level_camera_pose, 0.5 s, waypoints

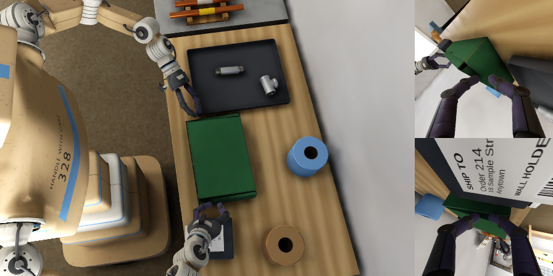R 32 1091 173, 26 71 65, -96 25 12, 16, tips 0 -16 146, 0 16 146. L -26 1107 491, 50 43 -75, 43 63 65, 16, tips 0 17 146, 0 -16 147. Base. Camera 1181, 1 94 34, 100 -1 0
R508773293526571565404525512016t500500500i500500500 L493777373550543425543563565016t500500500i500500500 B500500500

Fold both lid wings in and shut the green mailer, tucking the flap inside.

R507774296526571565404525512016i500499500 L494778368549543424543563564016i500499500
